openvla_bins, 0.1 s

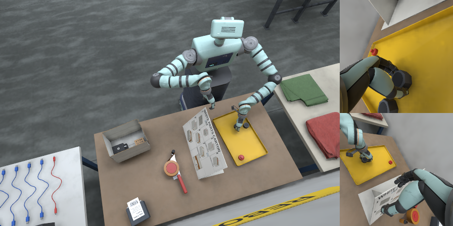R 244 -66 1277, -9 30 95, 60 78 -19, 60, tips 13 3 104, 18 76 105, 3 76 105. L 528 105 1552, 16 37 91, 24 -91 33, 36, tips 12 -14 105, 18 -63 105, 3 -61 105. Base. Camera 1480, -2 -43 -90

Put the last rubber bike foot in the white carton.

135 135 129 129 130 129 190 128 128 128 128 128 128 128 128 128 127 125 123 128 128 128 65 128 128 128 128 128 128 128 128 128 128 128 128
